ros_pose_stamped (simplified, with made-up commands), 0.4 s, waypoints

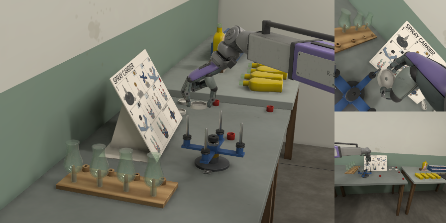R 616 -426 186, 0 0 -100, 98 18 -1, 47, tips 15 16 122, 24 78 123, 7 77 123, -8 29 64, -17 31 56. Base. Camera 240 1141 720, 27 -90 -33, -95 -30 2
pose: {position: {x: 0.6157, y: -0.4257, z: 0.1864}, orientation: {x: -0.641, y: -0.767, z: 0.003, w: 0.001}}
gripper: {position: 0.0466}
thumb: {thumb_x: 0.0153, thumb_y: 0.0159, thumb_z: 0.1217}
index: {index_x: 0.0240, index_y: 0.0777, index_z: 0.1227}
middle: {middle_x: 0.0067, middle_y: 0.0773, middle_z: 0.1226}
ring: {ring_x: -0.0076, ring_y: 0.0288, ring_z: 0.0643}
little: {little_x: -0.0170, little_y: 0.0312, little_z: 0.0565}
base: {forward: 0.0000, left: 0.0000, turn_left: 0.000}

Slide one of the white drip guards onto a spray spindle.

pose: {position: {x: 0.6435, y: -0.3951, z: 0.1865}, orientation: {x: -0.641, y: -0.767, z: 0.000, w: 0.000}}
gripper: {position: 0.0320}
thumb: {thumb_x: 0.0160, thumb_y: 0.0302, thumb_z: 0.1190}
index: {index_x: 0.0233, index_y: 0.0707, index_z: 0.1220}
middle: {middle_x: 0.0065, middle_y: 0.0692, middle_z: 0.1207}
ring: {ring_x: -0.0078, ring_y: 0.0292, ring_z: 0.0632}
little: {little_x: -0.0166, little_y: 0.0313, little_z: 0.0570}
